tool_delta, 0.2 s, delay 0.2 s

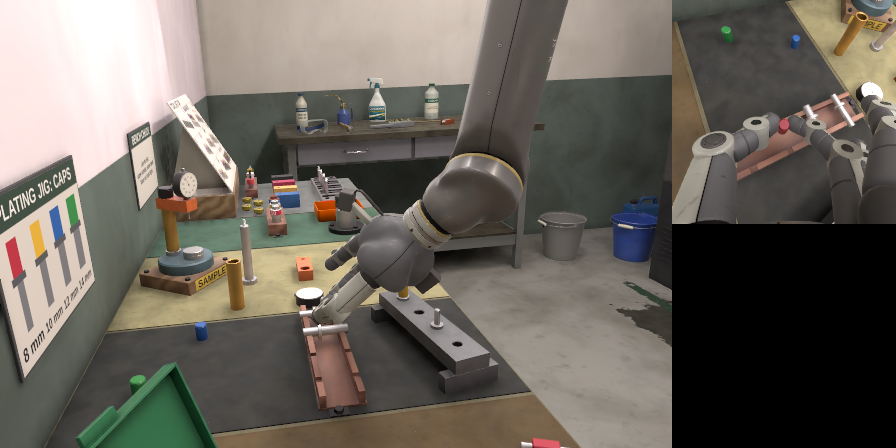R -22 324 661, -67 69 28, 32 -7 95, 6, tips 0 -16 175, 30 96 176, 0 13 177, -30 98 175. Camera 425, -1 30 95, 100 4 0

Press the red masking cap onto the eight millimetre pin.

R449544433495499504494t500523489i500499501m500464479r500496501
